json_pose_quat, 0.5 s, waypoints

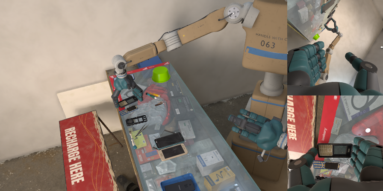R 420 -758 23, -1 1 -100, -87 49 1, 120, tips 0 -75 181, 43 71 184, 14 71 184, -14 71 184, -43 71 184. L 554 -71 212, -25 -97 -1, 71 -19 68, 69, tips 0 49 180, 43 -46 183, 14 -46 183, -14 -46 183, -43 -46 183. Camera 1428 85 1037, -65 -46 -61, -50 86 -12
{"right": {"position": [0.420, -0.758, 0.023], "rotation": [0.003, 0.503, -0.864, -0.006], "gripper": 0.120, "thumb": [0.000, -0.075, 0.181], "index": [0.043, 0.071, 0.184], "middle": [0.014, 0.071, 0.184], "ring": [-0.014, 0.071, 0.184], "little": [-0.043, 0.071, 0.184]}, "left": {"position": [0.554, -0.071, 0.212], "rotation": [0.605, 0.681, 0.199, -0.362], "gripper": 0.069, "thumb": [0.000, 0.049, 0.180], "index": [0.043, -0.046, 0.183], "middle": [0.014, -0.046, 0.183], "ring": [-0.014, -0.046, 0.183], "little": [-0.043, -0.046, 0.183]}}

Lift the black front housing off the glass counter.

{"right": {"position": [0.420, -0.758, 0.049], "rotation": [0.001, 0.503, -0.864, -0.004], "gripper": 0.104, "thumb": [0.000, -0.062, 0.182], "index": [0.043, 0.065, 0.184], "middle": [0.014, 0.065, 0.184], "ring": [-0.014, 0.065, 0.184], "little": [-0.043, 0.065, 0.184]}, "left": {"position": [0.556, -0.070, 0.225], "rotation": [0.620, 0.649, 0.206, -0.389]}}
